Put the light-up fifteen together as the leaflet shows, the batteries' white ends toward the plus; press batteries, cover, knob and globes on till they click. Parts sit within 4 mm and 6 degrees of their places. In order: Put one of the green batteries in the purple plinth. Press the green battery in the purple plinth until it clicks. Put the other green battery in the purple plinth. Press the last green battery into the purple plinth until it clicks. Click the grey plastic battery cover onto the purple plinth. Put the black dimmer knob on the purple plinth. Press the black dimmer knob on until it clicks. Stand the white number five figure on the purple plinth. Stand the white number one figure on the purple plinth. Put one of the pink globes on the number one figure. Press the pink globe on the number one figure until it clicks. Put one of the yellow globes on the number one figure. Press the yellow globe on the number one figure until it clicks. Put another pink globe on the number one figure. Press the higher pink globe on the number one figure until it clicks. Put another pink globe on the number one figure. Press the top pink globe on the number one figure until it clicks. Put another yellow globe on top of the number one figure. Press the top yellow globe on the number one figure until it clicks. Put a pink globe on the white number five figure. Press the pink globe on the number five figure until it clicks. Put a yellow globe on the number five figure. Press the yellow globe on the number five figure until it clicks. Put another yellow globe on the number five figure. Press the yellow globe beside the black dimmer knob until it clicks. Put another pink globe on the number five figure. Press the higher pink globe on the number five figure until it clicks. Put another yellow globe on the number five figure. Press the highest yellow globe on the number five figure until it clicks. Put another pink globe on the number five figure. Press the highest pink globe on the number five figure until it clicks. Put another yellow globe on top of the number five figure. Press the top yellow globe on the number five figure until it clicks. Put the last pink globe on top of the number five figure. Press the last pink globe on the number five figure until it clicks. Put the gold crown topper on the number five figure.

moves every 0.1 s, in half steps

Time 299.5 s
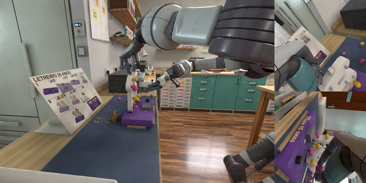C515 R516553463411542518477492403005t521540653i524575654m509556579e633524573 L490525442499600499584500446000t529445600i527448650m508445593e553488320

R487488449530478552500
R466496471521484537500
R462500489511492519500
R474502502
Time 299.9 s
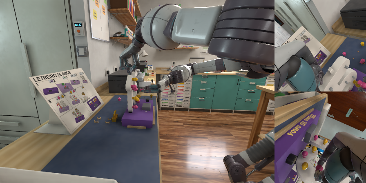C515 R510552457403520513487501401005t521540653i524575654m509556579e630532570 L489526442499600499584500446000t529445600i527449650m508445593e553488321

hold
R498498502
hold
hold
hold
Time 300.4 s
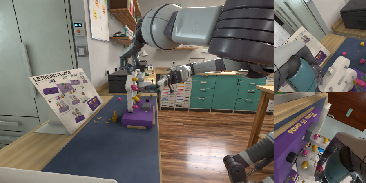C515 R509552458403520513487501401005t521540653i524575654m509556579e630533569 L489526442499600499584500446000t529445600i527448650m508445593e553488321

R496498503
R491496505
R485496506
R482498505
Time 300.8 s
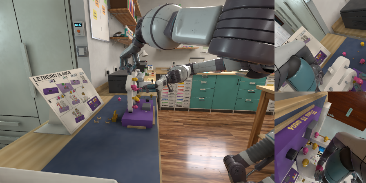C515 R507551459403520513487501401005t521540653i524575654m509556579e629532569 L489526442499600499584500446000t529445600i527448650m508445593e553488321

R488500502
Rt503514496i502487496
hold
hold
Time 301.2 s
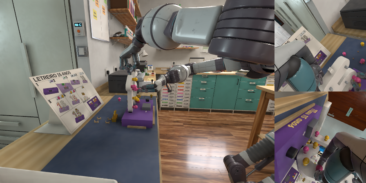C515 R506551459403520513486501401005t522540653i524575654m509556579e628532569 L489525442499600499584500446000t529445600i527448650m508445593e553488321

Rt502511497i502490497
Rt500504499i500497499
Rt500499500i500501500
hold
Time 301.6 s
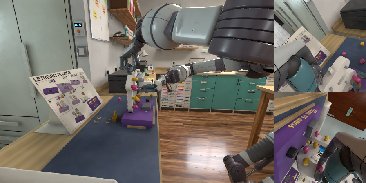C515 R506551459403520513486501401008t521538653i524577655m509556579e628532569 L489526442499600499584500446000t529445600i527448650m508445593e553488321

Rt500499500
Rt500499500i500501500
Rt500497500i499503500
Rt500497500i499504500
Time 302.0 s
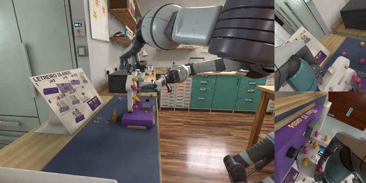C515 R506551459403520513486501401010t521537653i524578655m509556579e628532569 L489526442499600499584500446000t529445600i527448650m508445593e553488321

Rm500500501
Rm500501504
R504498499i500501500m500500507
R514498498m500499505e505492503
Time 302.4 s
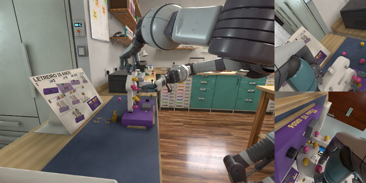C515 R506551459403520513486501401014t521535653i523581655m509556584e628532569 L489526442499600499584500446000t529445600i527448650m508445593e553488321

R524500497m500498508
R530500486
R529502476m499500506
R514502470
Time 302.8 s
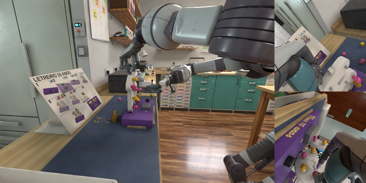C515 R512552455403520513487501401013t521535653i523582655m509554591e629532569 L489525442499600499584500446000t529445600i527448650m508445593e553488321

R494502475m500500503
R484500484
R481498497m500500501
R480498505
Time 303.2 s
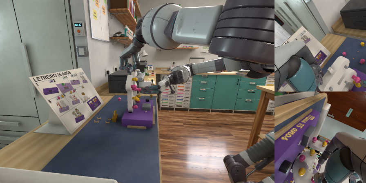C515 R509552452403520514486501401014t521534653i523582655m509554593e625534567 L490525442499600499584501446000t529445600i527447651m508445593e553488321

R477500505 Li502509496
R474500504
R474502504
R476502503
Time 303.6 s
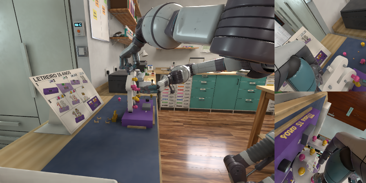C515 R508551452403520515485501401014t522533653i523582655m508554593e624534566 L490525442499600500584501446000t529445600i526442653m508445593e553487320

R482504505
R504504501
R528506498
R526502496t500501501 Li502510495
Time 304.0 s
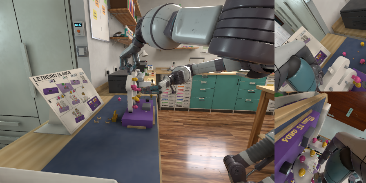C515 R512552452403520514486501401013t521534653i523582655m508554593e626535567 L489526442499600499584500446000t529446600i527448651m508445593e553488320

hold
R504498499 Li501507496
hold
Rt500499499
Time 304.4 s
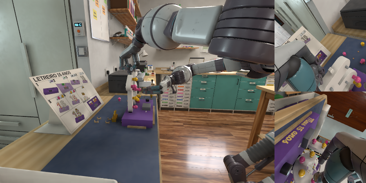C515 R512552452403520514486501401013t521535654i523582655m508554593e627535567 L489526442499600499584500446000t529445600i531449650m508445593e553488320

Li499511495
R506498501497502496500t500498500i500501500 Li498507496
R520498509492506485500i500502500 Li499508496
R531498520484512470500t500499500e510464513 Li503510495
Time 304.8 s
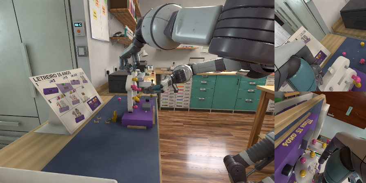C515 R515552453405528515483498401015t521533654i523583655m508554593e628533568 L489525442499600499584500446000t529446600i527448650m508445593e553488321

R539498533473520455500e517450520
R543498546466526444500e523444521 Li502509496
R538502555465528438500
R529504565465528438500
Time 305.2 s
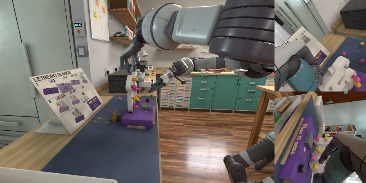C515 R523554462423561520465486407016t521533653i523583655m508554593e633523573 L490525442499600500584500446000t529446600i527447651m508445593e553487321

R519508580463526439500 Li502508496
R511514595463526437500 Li501508496
R507516610463528437500
R503518619465528438500 Li498506497
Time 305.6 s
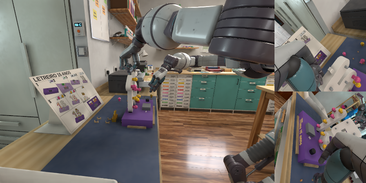C515 R528558484467594508438484423016t521533653i523583655m508554593e643515577 L490525442499600500584500446000t529446600i527448651m508445593e553487320

R498520626465526440500e534484511
R493526624468524442500e521492507 Li500505497
R490534613471522452500e506502501 Li500505497
R489546592479518463500
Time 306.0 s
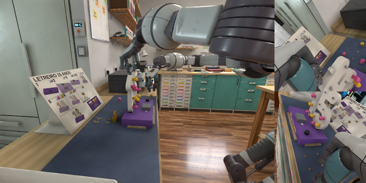C515 R529565508504599487422495438016t521533653i523583655m508554593e648513579 L490526442499600499584501446000t529445600i527447650m508445593e553487320

R494556555489510477500
R499556522497504490500 Li500505498
R501544506
R500530500 Li501506497
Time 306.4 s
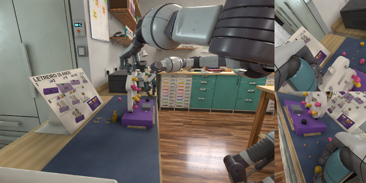C515 R529575513511598483420498440016t521533653i523583655m508554593e648517579 L490525442499600499584500446000t529445600i527447651m508445593e553487320

R500514500
hold
Li501507497
hold
Rt500502500i500498500 Li501507497
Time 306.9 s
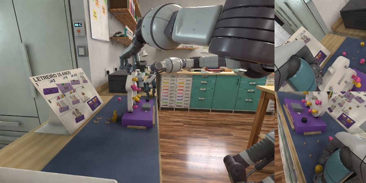C515 R529577513510598484420498440016t521533653i523583655m508554593e648517579 L490525442499600499584500446000t529445600i527447651m508445593e553487320

Rt500505500i500495500
hold
Rt500504500i500495500
Rt500504500i501495500
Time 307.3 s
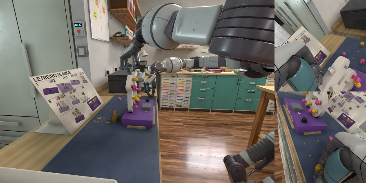C515 R529577513510598484420498440009t521538653i523579655m508554593e648517579 L490525442499600499584500446000t529445600i527447651m508445593e553487320

Ri501495500
Rt500499500i500499500
Rt500505498i500494498m500500498
Rt501511496i501489496m500499496 Li501507497
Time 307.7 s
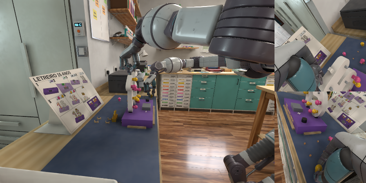C515 R529577513510598484420498440007t521538653i524576655m508554593e648517579 L490525442499600499584500446000t529445600i527447651m508445593e553487320

Rt501516495i502486495
R502496500t502514496m500500496
R500484500m500500496 Li501506497
R503470495503498504500m500500496 Li500506497
